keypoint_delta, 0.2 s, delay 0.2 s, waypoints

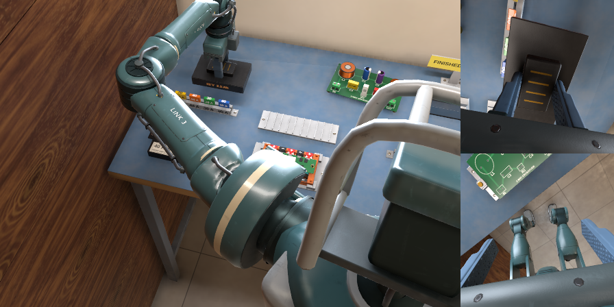R 405 747 410, 0 100 0, 76 0 -65, 110. L -54 868 873, 0 100 1, 28 -1 96, 39. Base. Camera 1827, -3 82 57, 100 4 0

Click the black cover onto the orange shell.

R500500500 L542498455497501486504500510 B500500500
